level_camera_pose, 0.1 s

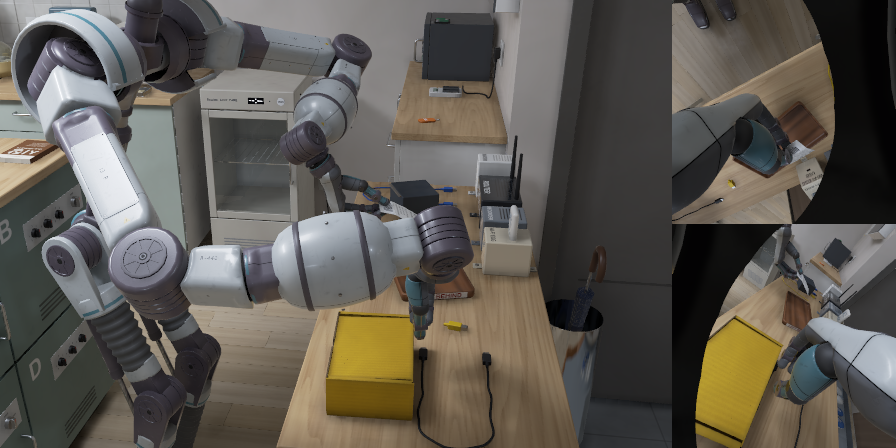R 148 685 1070, 0 100 0, 9 0 100, 24, tips 22 35 153, 30 80 155, 6 80 154. L 105 668 1566, 97 26 0, 26 -96 -4, 0, tips 22 -48 153, 29 -64 154, 6 -65 153. Base. Camera 820, 0 42 91, 100 0 0
R537671517500600500509500600024t500500500i500500500m500500500 L526667641597526500526404496000t500500500i500500500m500500500 B500500500

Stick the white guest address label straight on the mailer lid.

Rm499500500 L523666627596528498527404494000t501491497i500506498m500501500
